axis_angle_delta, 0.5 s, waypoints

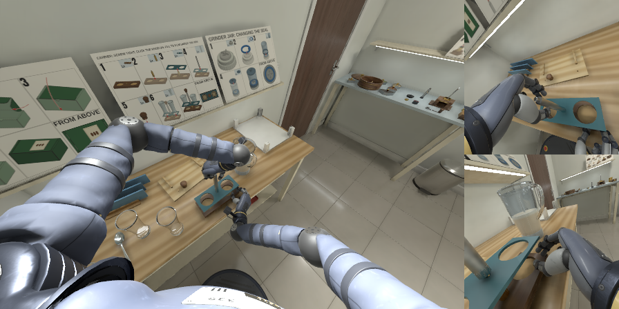R 529 79 32, 66 56 -50, 73 -63 26, 15, tips 16 31 124, 23 61 126, 6 61 125, -10 40 66, -21 39 60. L 490 166 213, -1 3 -100, -16 -99 -3, 27, tips 15 -25 125, 24 -68 125, 7 -68 125, -10 -41 65, -22 -39 59. Base. Head 11 48. Camera 124 15 778, 66 13 -74, 20 -98 0

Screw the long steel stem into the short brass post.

right position: -0.2 -0.2 -1.1; rotation: -0.41 0.87 0.28 1.1; gripper: 2.4; thumb: -1.1 -0.8 0.1; index: 0.0 -0.1 0.0; middle: -0.1 0.1 0.2; ring: 0.0 0.0 0.0; little: 0.0 0.1 0.0
left position: 0.3 0.0 0.1; rotation: -0.95 0.06 0.30 22.8; gripper: 2.8; thumb: 0.0 0.0 0.0; index: 0.0 0.0 0.0; middle: 0.0 0.0 0.0; ring: 0.0 0.1 0.1; little: 0.0 0.0 0.0
base: -0.1 0.0 0.0
